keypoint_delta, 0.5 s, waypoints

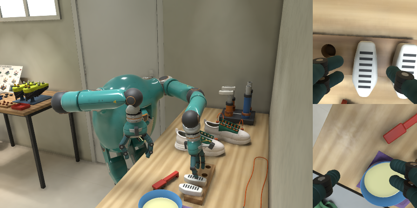R -91 505 868, 1 100 1, 98 -1 19, 64, tips 0 -41 146, 12 40 147, -12 40 147. L 158 619 916, 14 99 -6, -40 0 -92, 55, tips 0 37 146, 12 -35 146, -12 -36 147. Base. Camera 710, -1 32 95, 100 3 0

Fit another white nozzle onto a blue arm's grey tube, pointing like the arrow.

R500500500496500499505500501t500500500i500500500m500500500 L502522500501500505497500493t500496500i500503500m500503499 B500500500
